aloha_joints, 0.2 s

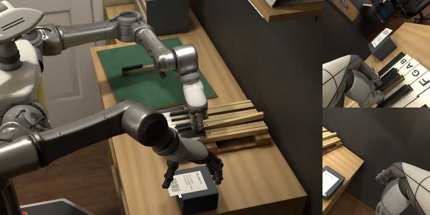R joints 47 128 -35 123 111 -54 25, 471 -513 287, 0 0 -100, 100 0 0, 104, tips 9 -10 133, 25 112 135, 7 113 135, -11 113 131. L joints 80 33 -64 102 85 -57 -9, 611 -110 90, 13 -5 -99, 0 100 -5, 6, tips 17 -39 134, 26 -61 136, 7 -61 135, -11 -47 60. Torso joints 593. Base. Camera 228 -1284 1152, 17 76 -63, 97 -23 -1
[1.394, 0.579, -1.126, 1.785, 1.475, -0.988, -0.149, 0.06, 0.017, -0.039, 0.134, 0.026, -0.061, 0.136, 0.007, -0.061, 0.135, -0.011, -0.047, 0.060, 0.823, 2.229, -0.611, 2.141, 1.930, -0.936, 0.437, 1.00, 0.009, -0.010, 0.133, 0.025, 0.112, 0.135, 0.007, 0.113, 0.135, -0.011, 0.113, 0.131, 0.593, 0.000, 0.000, 0.000]

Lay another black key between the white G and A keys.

[1.391, 0.574, -1.126, 1.771, 1.489, -0.992, -0.160, 0.00, 0.017, -0.056, 0.128, 0.024, -0.053, 0.133, 0.007, -0.053, 0.131, -0.011, -0.047, 0.060, 0.823, 2.229, -0.612, 2.141, 1.930, -0.936, 0.437, 1.00, 0.009, -0.010, 0.133, 0.025, 0.112, 0.135, 0.007, 0.113, 0.135, -0.011, 0.113, 0.131, 0.593, 0.000, 0.000, 0.000]
